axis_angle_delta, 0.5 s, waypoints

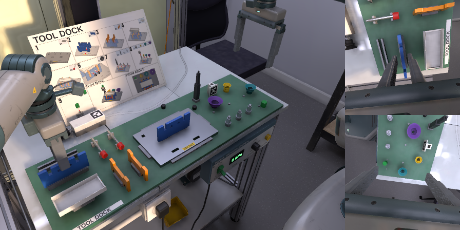R 554 -315 1051, 0 0 -100, 100 2 0, 128. L 585 350 946, 0 0 -100, -100 -2 0, 28. Base. Camera 60 400 1485, 60 -46 -65, -60 -80 2

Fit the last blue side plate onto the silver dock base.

right position: 0.0 0.0 0.0
left position: -0.1 0.0 -2.5
base: 0.0 0.0 0.0
